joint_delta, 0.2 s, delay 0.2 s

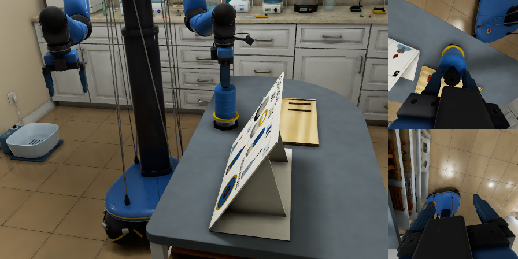R joints 4 20 95 0 -114 -4, 541 -245 215, 0 0 -100, 0 -100 0, 94. L joints 8 12 99 0 -111 -106, 494 276 176, 0 0 -100, -99 14 0, 50. Torso joints 845. Base. Camera 1753 8 669, -88 10 -47, 14 99 -5

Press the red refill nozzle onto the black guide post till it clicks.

R500499501500500500500 L498496524498496501500 B500500500
